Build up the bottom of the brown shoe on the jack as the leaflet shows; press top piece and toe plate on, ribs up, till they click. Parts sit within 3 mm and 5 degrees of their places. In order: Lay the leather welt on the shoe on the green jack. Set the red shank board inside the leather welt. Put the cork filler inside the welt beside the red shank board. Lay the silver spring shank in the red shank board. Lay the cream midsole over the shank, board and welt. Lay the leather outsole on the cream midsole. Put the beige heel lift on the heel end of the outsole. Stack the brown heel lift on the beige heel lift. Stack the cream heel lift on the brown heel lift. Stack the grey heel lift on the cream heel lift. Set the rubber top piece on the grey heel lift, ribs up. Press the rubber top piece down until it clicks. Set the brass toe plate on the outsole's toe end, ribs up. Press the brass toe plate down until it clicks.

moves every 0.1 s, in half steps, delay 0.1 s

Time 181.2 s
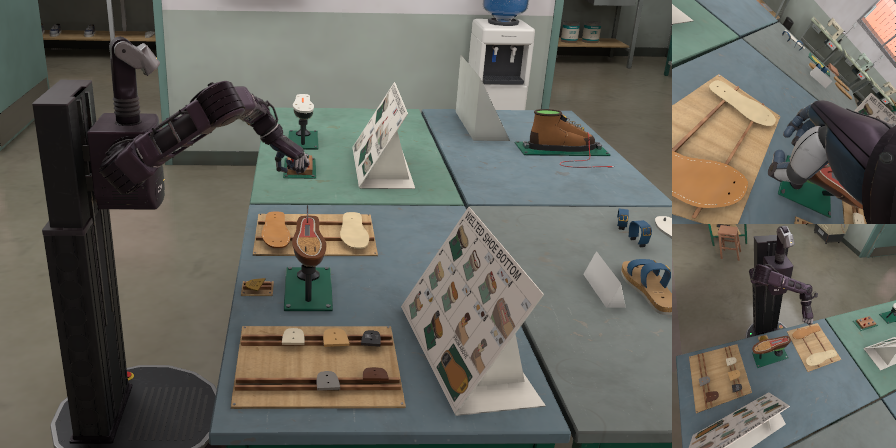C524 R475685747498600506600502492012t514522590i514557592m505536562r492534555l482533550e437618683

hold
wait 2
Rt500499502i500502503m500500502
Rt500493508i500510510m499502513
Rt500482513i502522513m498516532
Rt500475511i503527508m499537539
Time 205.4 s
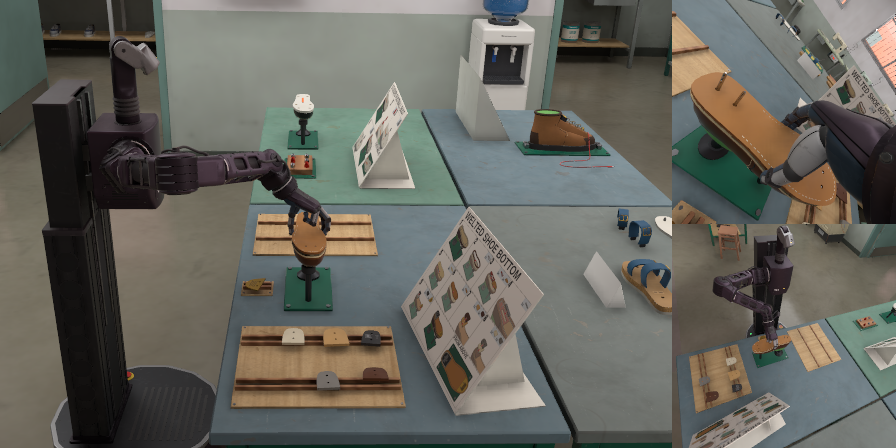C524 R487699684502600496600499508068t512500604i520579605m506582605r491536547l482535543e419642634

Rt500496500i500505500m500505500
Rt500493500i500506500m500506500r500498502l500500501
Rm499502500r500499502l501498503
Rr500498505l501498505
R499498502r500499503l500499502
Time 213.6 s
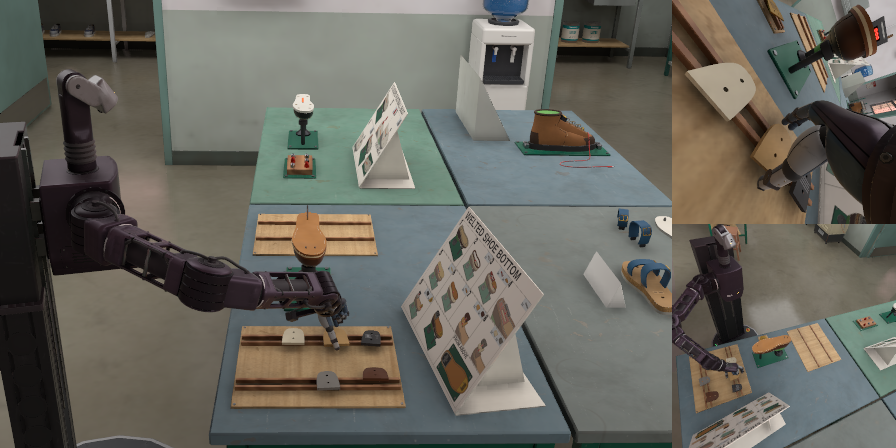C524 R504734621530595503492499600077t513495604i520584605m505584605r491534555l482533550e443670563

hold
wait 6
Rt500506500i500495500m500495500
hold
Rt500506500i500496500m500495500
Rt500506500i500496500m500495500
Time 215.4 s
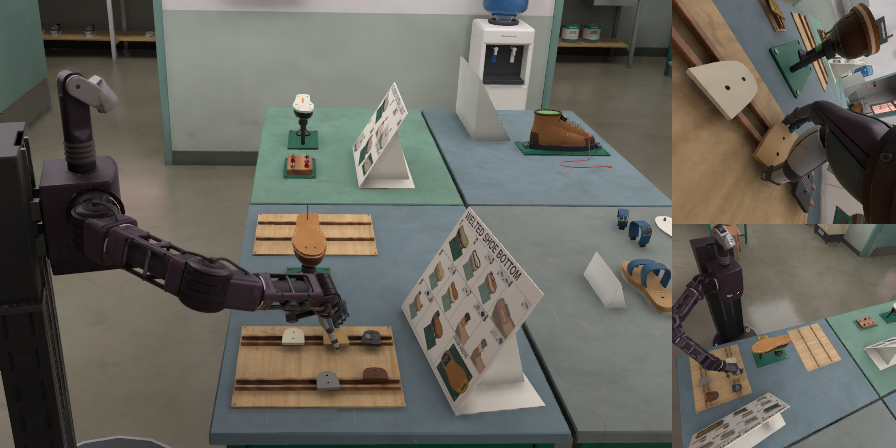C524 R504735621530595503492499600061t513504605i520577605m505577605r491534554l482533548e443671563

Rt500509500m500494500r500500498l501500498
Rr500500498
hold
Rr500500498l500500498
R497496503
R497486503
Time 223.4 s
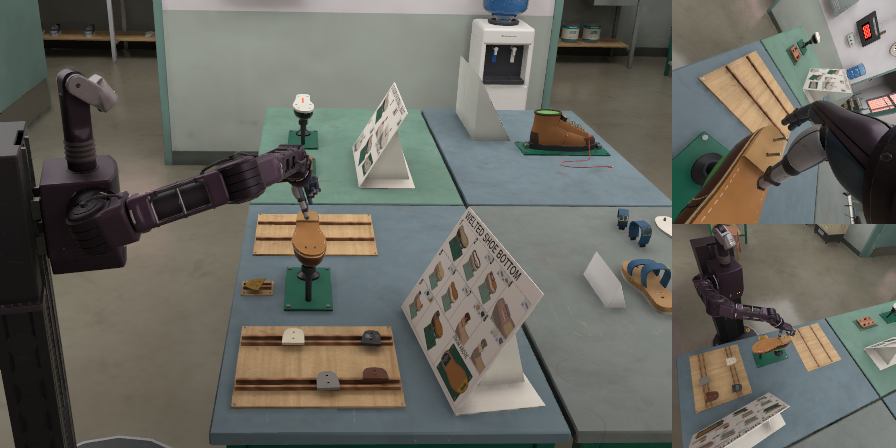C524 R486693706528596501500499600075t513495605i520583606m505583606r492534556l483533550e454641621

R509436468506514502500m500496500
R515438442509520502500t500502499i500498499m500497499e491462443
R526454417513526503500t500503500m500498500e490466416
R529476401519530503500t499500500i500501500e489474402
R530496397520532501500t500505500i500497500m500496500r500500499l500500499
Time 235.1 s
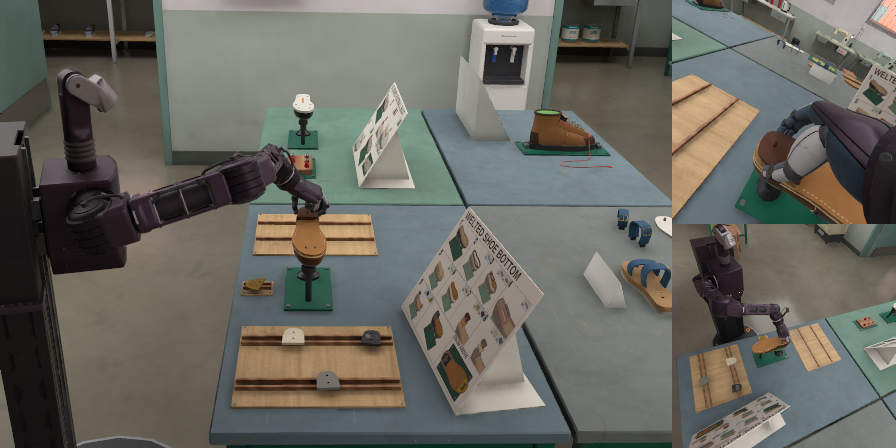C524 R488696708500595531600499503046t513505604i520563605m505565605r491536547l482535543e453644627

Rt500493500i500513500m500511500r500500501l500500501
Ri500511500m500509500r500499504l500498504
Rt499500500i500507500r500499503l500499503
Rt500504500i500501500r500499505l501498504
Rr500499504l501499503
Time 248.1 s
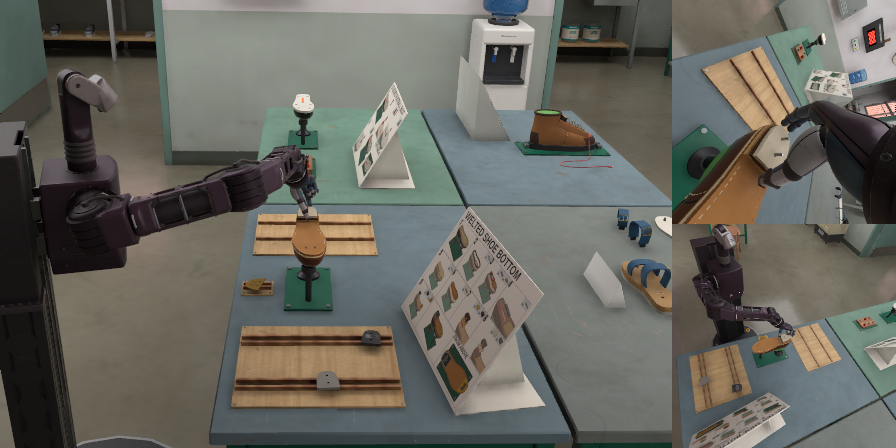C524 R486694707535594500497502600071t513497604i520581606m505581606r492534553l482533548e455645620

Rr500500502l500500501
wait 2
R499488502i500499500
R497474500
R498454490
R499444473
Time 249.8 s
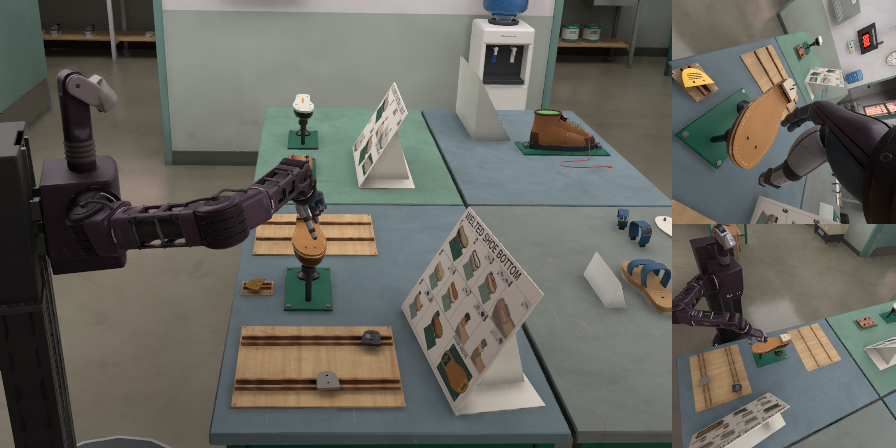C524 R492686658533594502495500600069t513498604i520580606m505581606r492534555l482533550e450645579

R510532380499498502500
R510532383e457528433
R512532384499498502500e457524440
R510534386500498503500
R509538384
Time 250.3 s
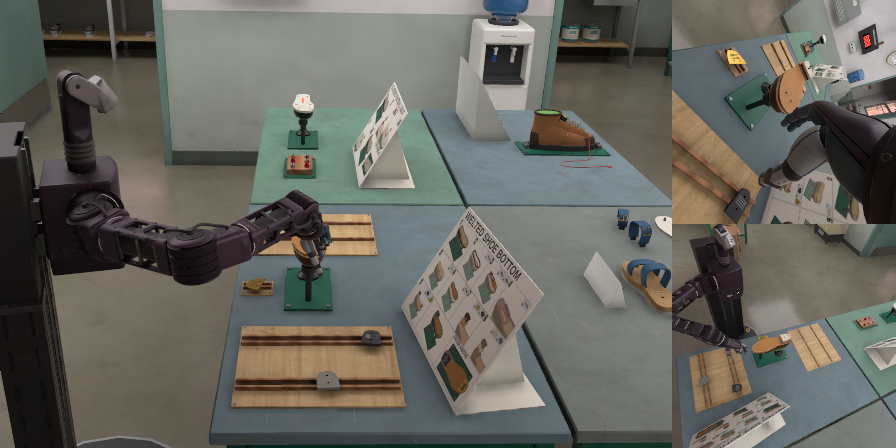C524 R495694629532595503493500600069t513498604i520580606m505581606r492534555l482533550e440654559

R509540384500498503500
R510544386
R511548388499498502500
R511552391499498502500
R510558396e484516484
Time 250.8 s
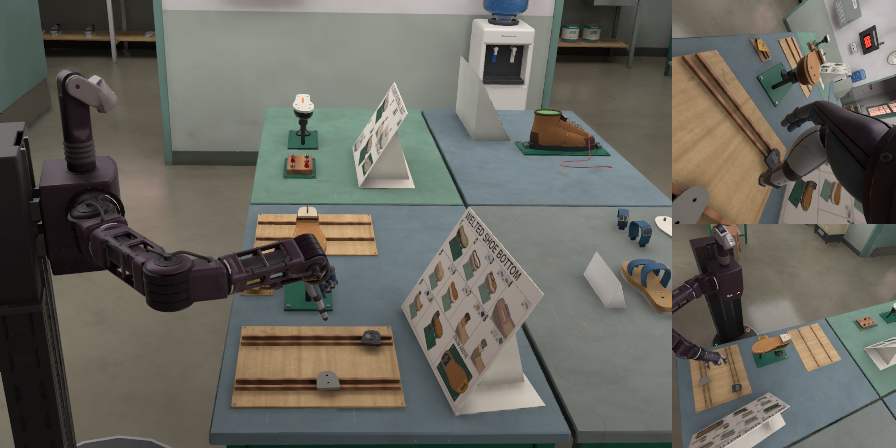C524 R498705601531595504491499600069t513498604i520580606m505581606r492534555l482533550e430661549

R509566406499498502500e491514492
R507570420
R504570446
R502564470
R499546489
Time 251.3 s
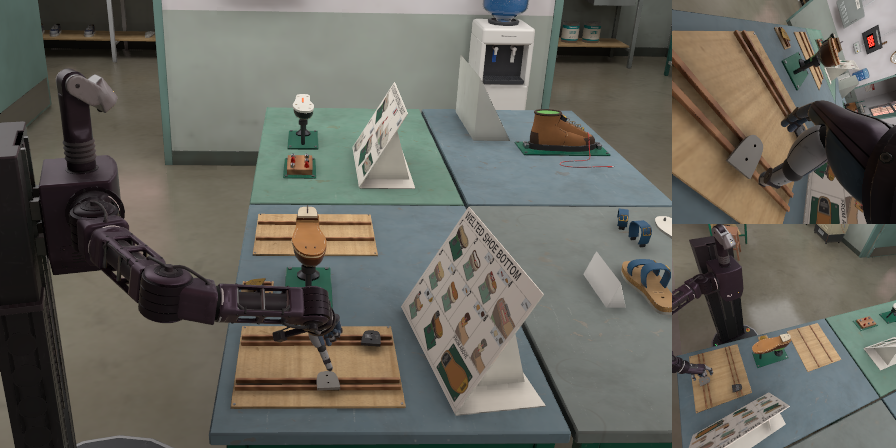C524 R500723581529596504490499599069t513498604i520580606m505581606r492534555l482533550e428667548

R500530497
hold
R499504502
hold
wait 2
R497512503
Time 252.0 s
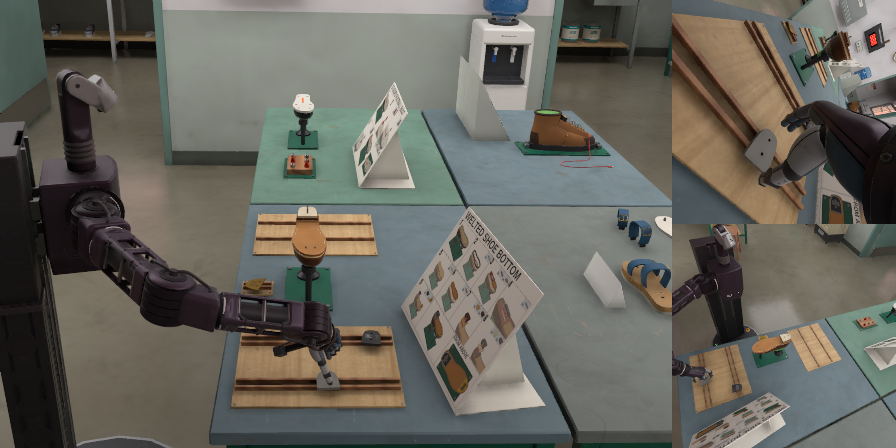C524 R500727580530595504490499599069t513498604i520580606m505581606r492534555l482533550e429668548

R499524504
R499530504
R499528502
R499522502500500500500
R499514502
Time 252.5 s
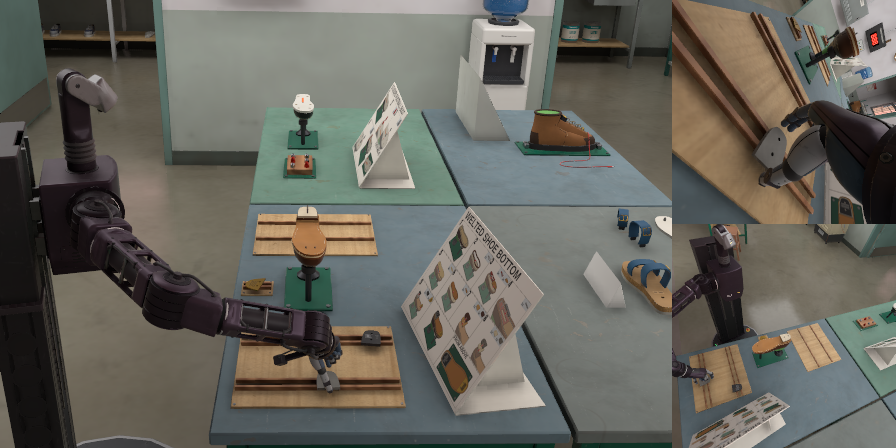C524 R500734580529596504490499599069t513498604i520580606m505581606r492534555l482533550e430671549

R499506502
hold
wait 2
Rt500505500i500496500m500496500
hold
Rt500505500i500496500m500496500
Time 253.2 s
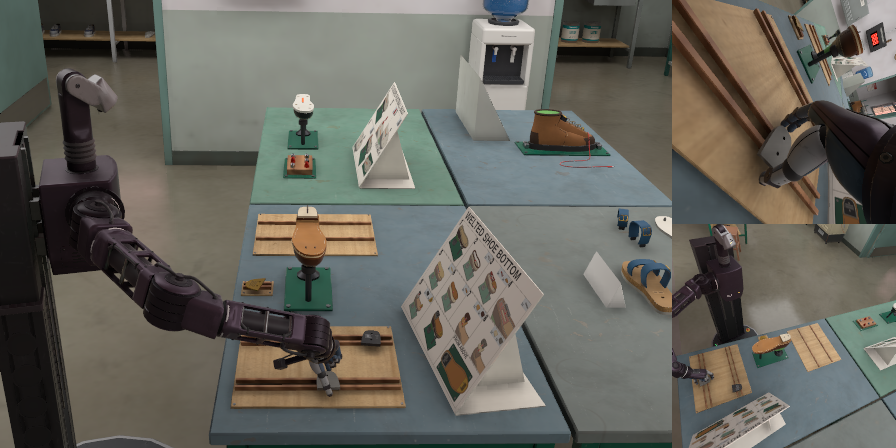C524 R500735580529596504490499599065t513501605i520578606m505579606r492534555l482533550e430671550

R499500502t499505500i500496500m500495500
Rt499505500i500496500m500495500
Rt500505500i500496500m500495500
Rt500499500i500496500m500495500
Rt500502500i500499500m500499500
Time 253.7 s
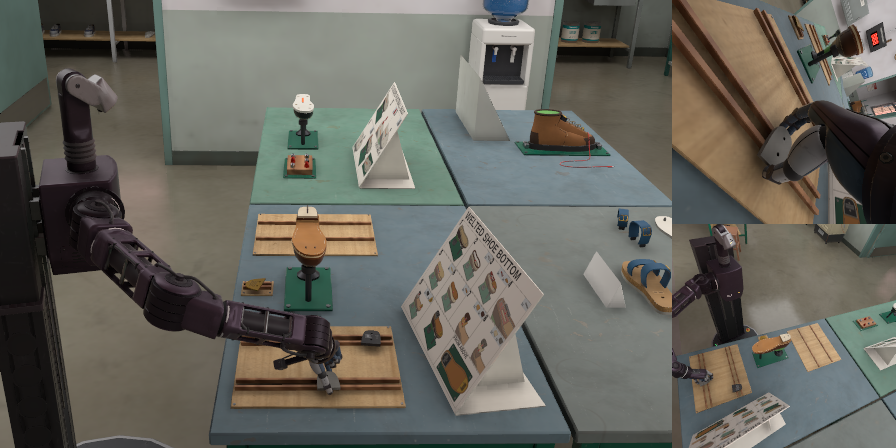C524 R500735580529596504490499599054t513506604i520573605m505573606r492534555l482533550e430671550

Rt500508500i500498500m500498499r500500498l501500499
Rt501512500m500498499l501500498
Ri500497500m500496499r500500497
Ri500495500m500495500l501500498
Rr500500498l501500498
Rm500494499r500500498
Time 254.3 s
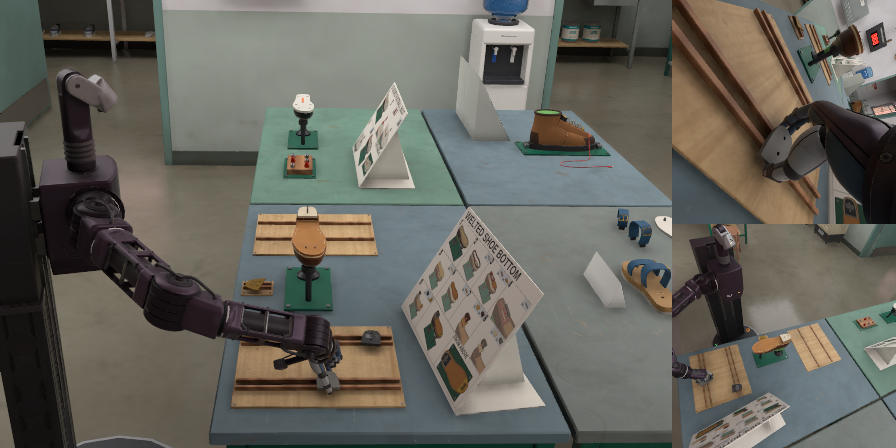C524 R500735580529596504490499599053t513507605i520573605m505573605r492534552l483533547e430671550

Rt500509499r500500498l500500498
hold
Rr500500498l500500498
R497496503
R497488503
R499474504i499496500m500496500r500501498l500501499
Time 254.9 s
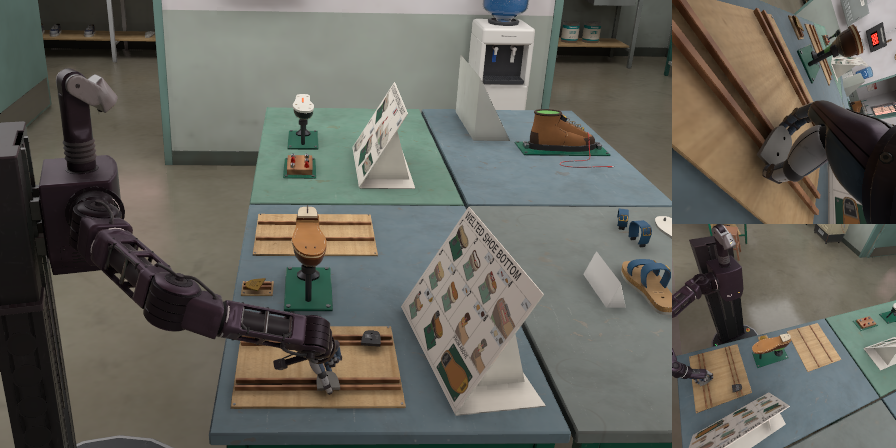C524 R500734580529596504490499599053t513507604i520572605m505572605r492534549l483533544e430671549

R498458514
R495446530
R492436553e495474493
R491430573500502500500t500509500r499501499l500501500e498470496
R489430590e507472504
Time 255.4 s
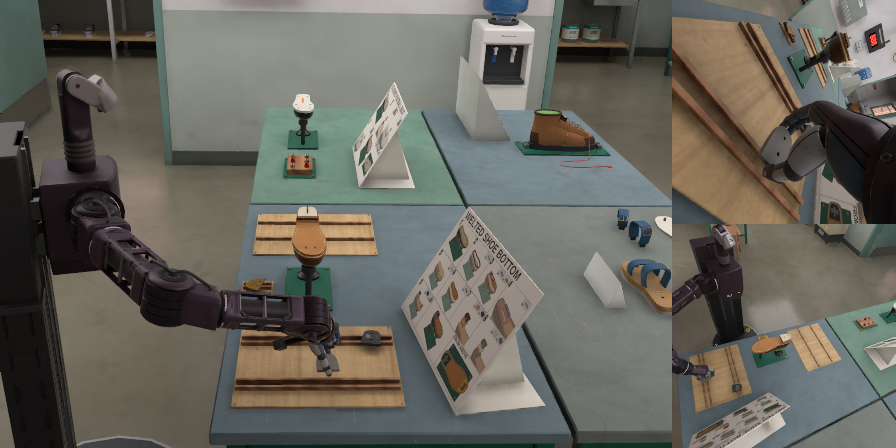C524 R499723587529595503490499599053t513507604i520572605m505572605r492534548l482534543e429666548

R488434597e512478510
R489438603e520480517
R489440603500502500500e527478523
R489440606e529476527
R489442606500502500500e533472533
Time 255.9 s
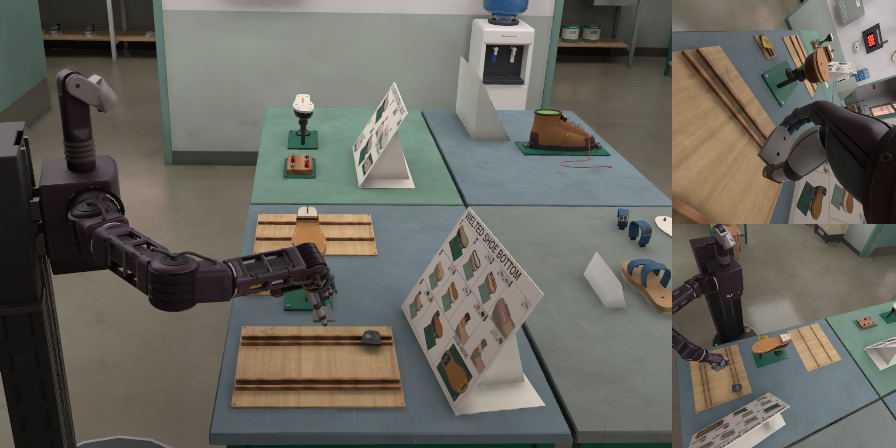C524 R497709608529596503491500600053t512507604i520572605m505572605r491535547l482535543e432661551

R488446607500502500500e537472539
R488446607e536468544
R488446607e537466549
R486448609500502500500e539464559
R488448607e536462562
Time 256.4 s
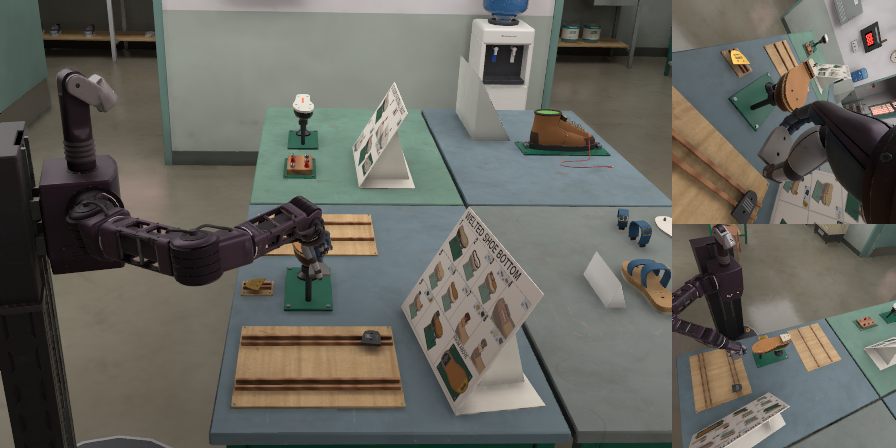C524 R494694637529596502493500600053t512507604i520572605m505572605r491535547l482535543e443652565

R486450609501502498500e536462569
R486450609501502498500e532460574
R486454609e528462579
R486458609500502500500e526464584
R487458612e522466592
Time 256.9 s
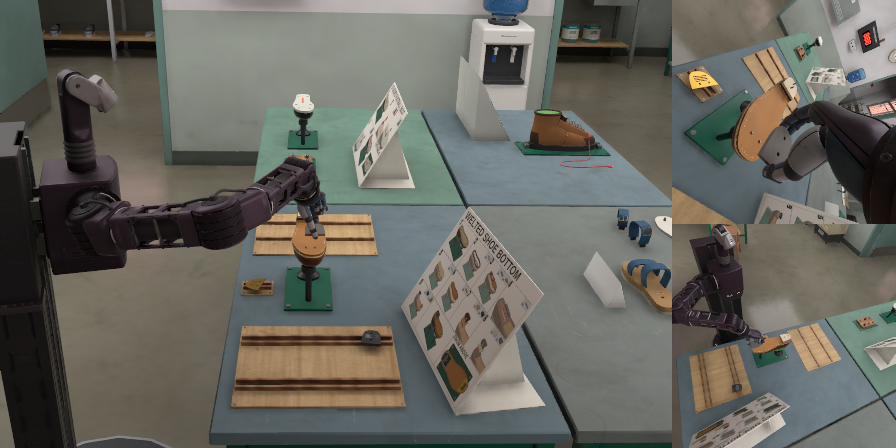C524 R491683663529596501495500600053t512507604i520572605m505572605r491535547l482535543e451642584

R487462615e516470595
R486470616501502498500e511474598
R486480616e509482604
R486492616501502498500e503490605
R486516603
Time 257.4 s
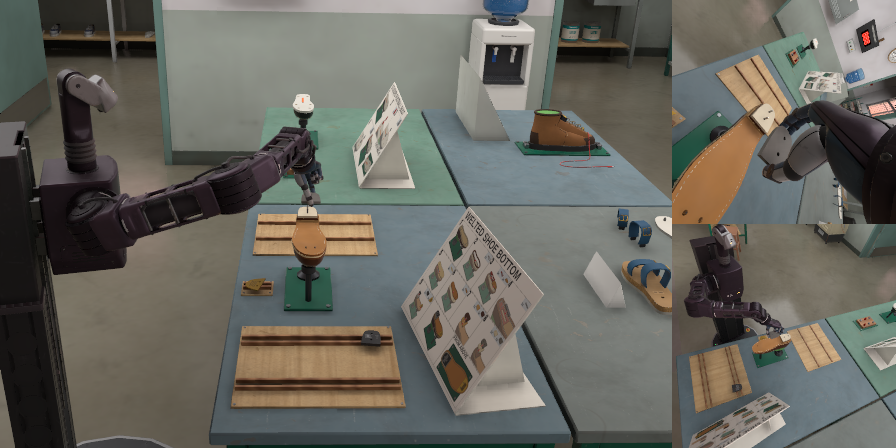C524 R488676691529596501496500600053t512507604i520572605m505572605r491535547l482535543e453637609

R489540587
R492556556501502498500
R495558530
R497546510
R497530500
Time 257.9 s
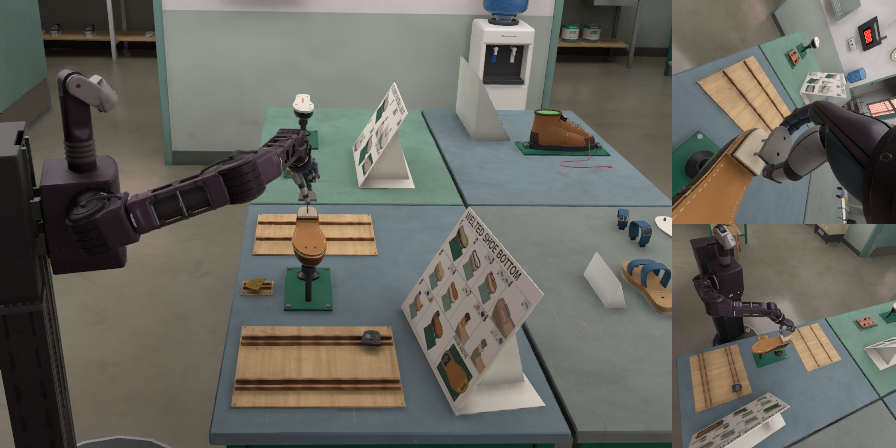C524 R486685706529596501498500600053t512507604i520572605m505572605r491535547l482535543e454641620

hold
R497504500
hold
hold
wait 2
R497506500498500499500
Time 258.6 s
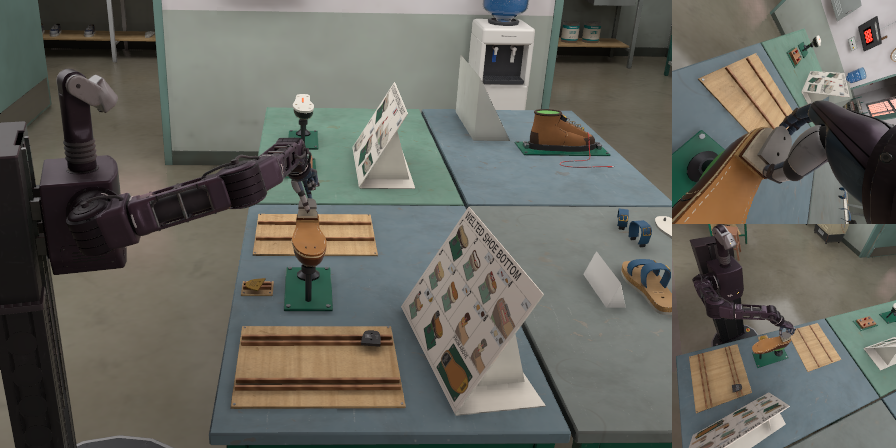C524 R486689706530595501497500600053t512507604i520572605m505572605r491535547l482535543e455643620

R497514500
R497518500e500498503
R497514500e500498503
Re500498503
R496502502
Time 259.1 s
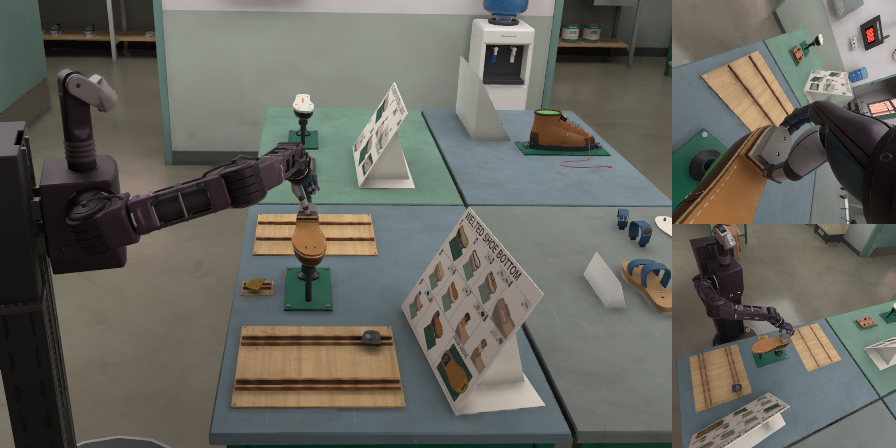C524 R486692706530595500497500600053t512507605i520572605m505572605r491535547l482535543e455643620

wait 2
Rt500505500i500498500m500497500
Rt500501500i500500501m500499500
Rt500498500i500502500m500502500
Rt500496500i500504500m500504500
Rt500493500i500506499m500507500r500500501l500500501
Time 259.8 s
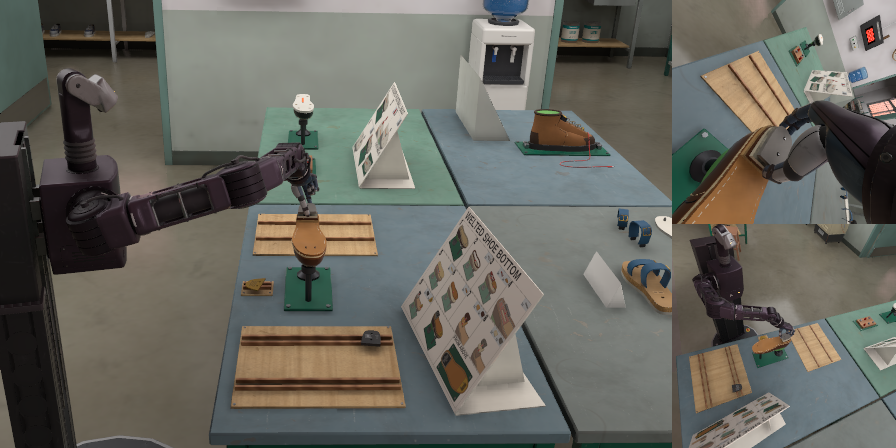C524 R486692706530595500497500600055t512506604i520574606m505573605r491535547l482535543e455643620

Rm500505500r500498503l500499503
Ri500502500r500499505
Rt500499500r500499503l500499505
Rr500500502
Rr500500502l501499503
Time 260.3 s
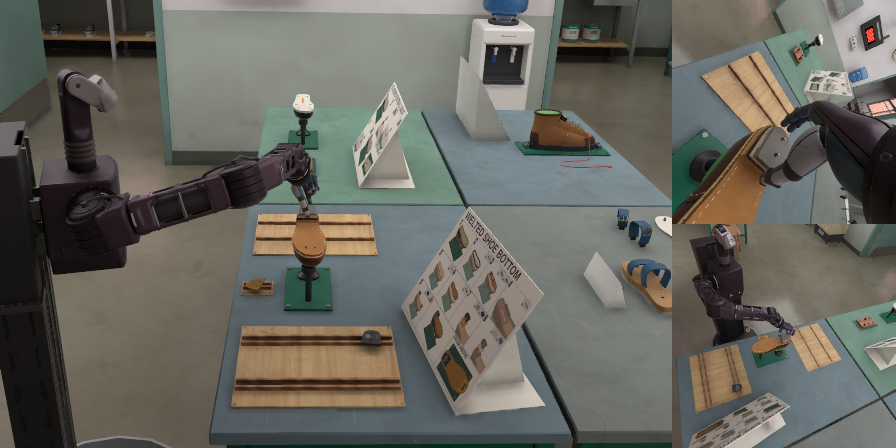C524 R486692706530595500497500600067t512499605i520579605m506579605r491534551l482533547e455643620

Rl501500501
Rr500500502l501500501
Rr500500502l500500501
R497498500t500501500r500500502
R497488500m500499500
R498476499
R501456496
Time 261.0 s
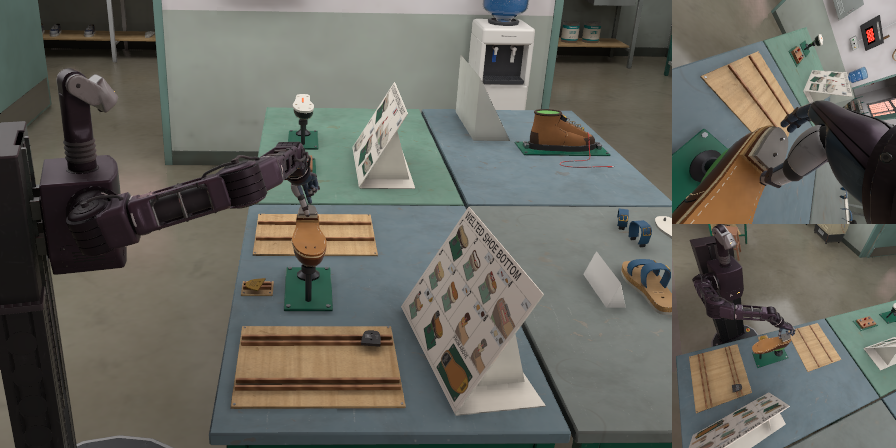C524 R486691706530595500497500600066t512500605i520579605m506579605r492534555l482533550e455643620

R506446484498502499500
R517450455
R532470425500504500500
R542492404502506501500e503500422
R542512397500506500500
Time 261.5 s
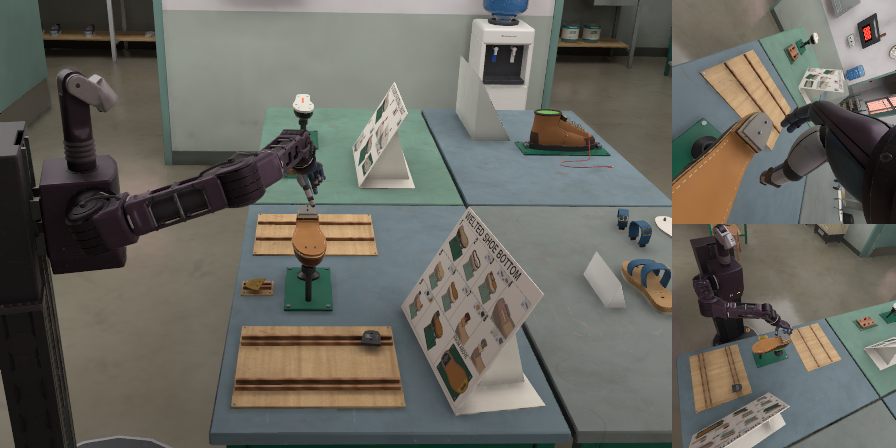C524 R492682693530595500500500600066t512500605i520579605m506579605r492534555l482533550e455640610

R541524399500506500500
R541534401500506500500
R541540401500506500500
R541544401499506502500e493532434
R540544403499506502500e491532440
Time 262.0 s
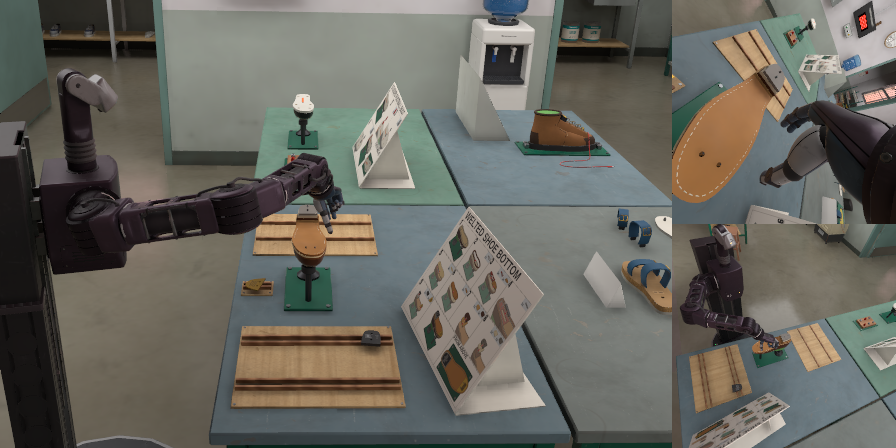C524 R502689671530595499504500600066t512500605i520579605m506579605r492534555l482533550e455645594

R542544404500506500500e490534444
R540548406500506500500e489538448
R540550406500506500500e489540454
R539552407500506500500e488536461
R539554407500506500500
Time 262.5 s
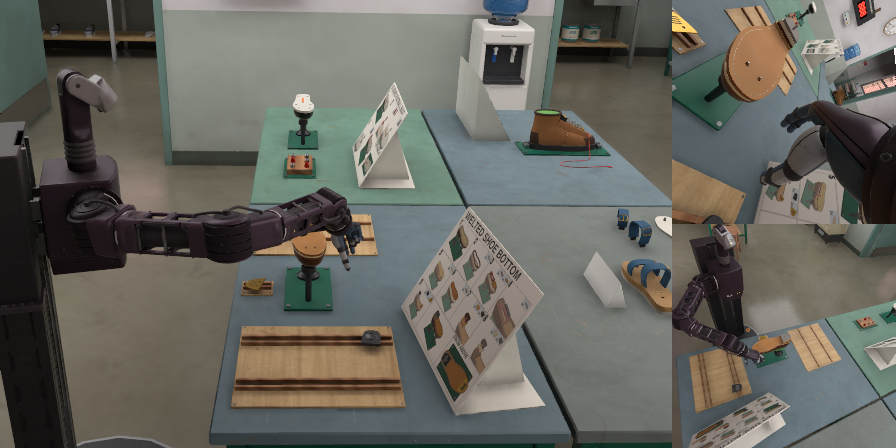C524 R513701647530596498509499600066t512500605i520579605m505579605r492534555l482533550e452654581

R539556410500506500500
R537558413500506500500
R533564421
R528568430498504499500
R520564451498504499500
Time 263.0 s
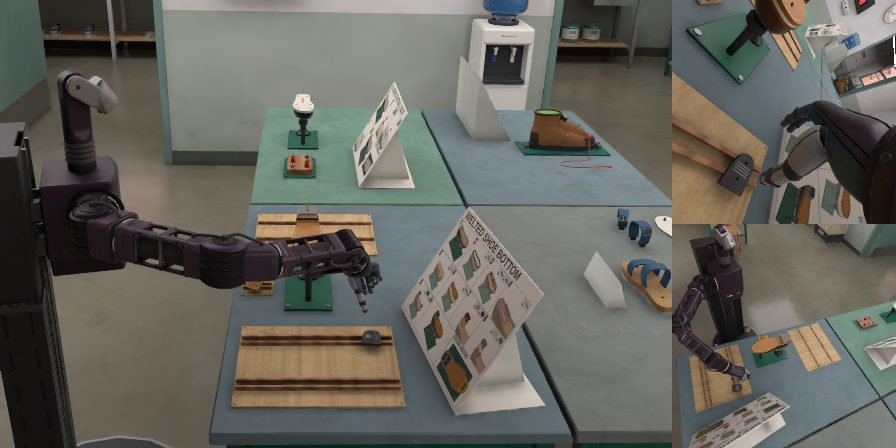C524 R523718624529596497514499599066t512500605i520579605m506579605r492534555l482533550e450667575

R510556472
R503540490
R500526497
R497512500
hold
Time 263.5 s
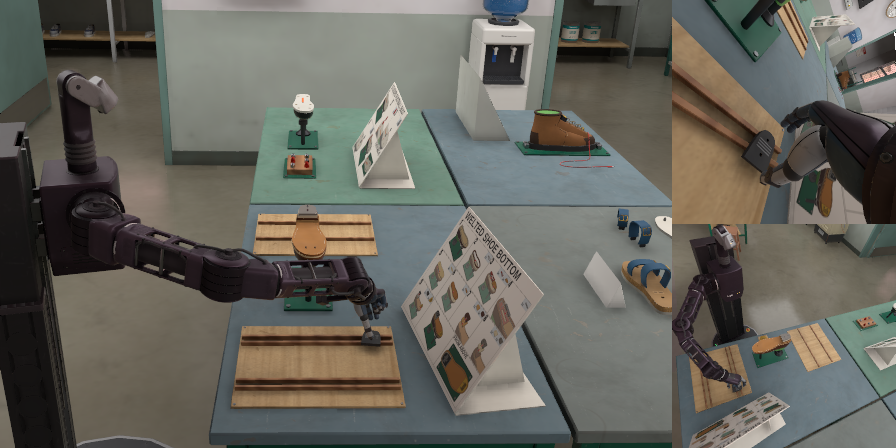C524 R525727621529596496515499599066t512500605i520579605m505579605r492534555l482533550e450672576

hold
R499498502
hold
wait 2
R499510502e503500505
R499522502502502501500
